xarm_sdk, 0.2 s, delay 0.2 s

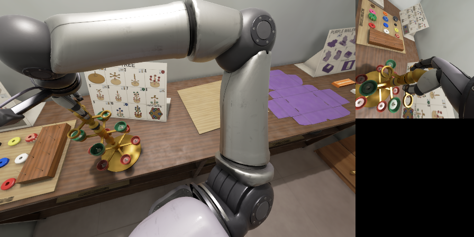R 424 85 308, 0 -1 -100, 90 43 -1, 39, tips 12 13 104, 20 65 105, 5 65 105, -9 34 54. Base. Head -31 54. Camera 113 -39 556, 51 -30 -81, -51 -86 0
arm.set_servo_cartesian([424.1, 84.9, 307.9, -179.6, 0.4, 115.3])
arm.set_gripper_position(410)
arm.move_thumb(12.3, 13.3, 104.4)
arm.move_index(20.1, 65.1, 105.4)
arm.move_middle(4.7, 64.5, 105.3)
arm.move_ring(-8.5, 33.8, 54.0)
base.move(0.0, 0.0, 0.0)
head.move(-30.8, 53.9)

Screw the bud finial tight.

arm.set_servo_cartesian([425.9, 83.1, 308.2, -179.6, 0.1, 173.9])
arm.set_gripper_position(341)
arm.move_thumb(12.3, 18.4, 104.4)
arm.move_index(20.1, 60.1, 105.4)
arm.move_middle(5.7, 59.5, 105.3)
arm.move_ring(-8.5, 33.6, 55.3)
base.move(-0.1, -0.2, 0.0)
